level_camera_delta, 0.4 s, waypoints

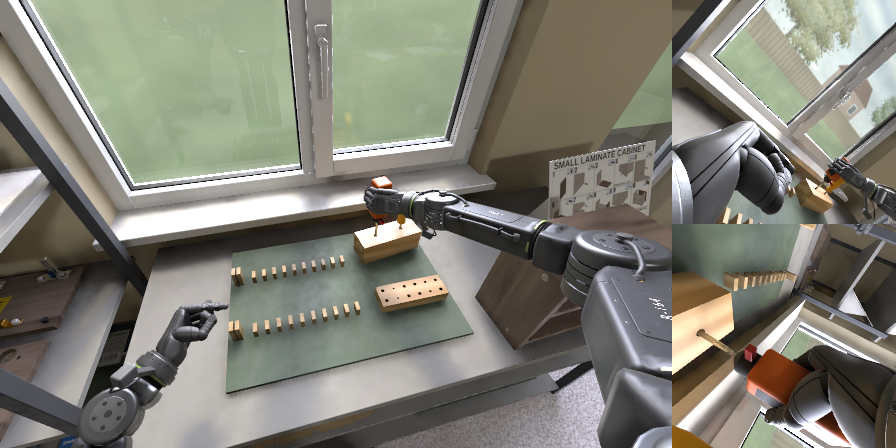R 109 467 621, -15 32 94, -98 5 -18, 24, tips 11 16 105, 17 60 107, 3 46 101, -11 45 97, -23 59 92. L -209 468 285, 89 0 46, 46 0 -89, 0, tips 18 -37 68, 14 -40 105, 5 -36 62, -8 -34 56, -19 -32 50. Base. Head -14 42. Camera 1406, 0 67 74, 100 0 0

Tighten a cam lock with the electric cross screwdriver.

R500530499500500501485t498522497i500485497m502489493r502490495l502498500 L500500499499500500500t500500500i500500500m500500500r500500500l500500500 B500500500 E500500
